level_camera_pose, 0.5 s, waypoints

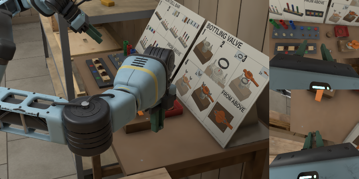R 57 595 865, 0 100 -1, 68 1 74, 13. L -148 490 1325, 68 73 8, 12 0 -99, 48. Base. Camera 691, -1 48 88, 100 2 0
R514649466500600499568501574013 L463622581568573508512500401048 B500500500

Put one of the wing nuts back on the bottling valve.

R508643483500600499485501599000 L463623581568573508512500401047
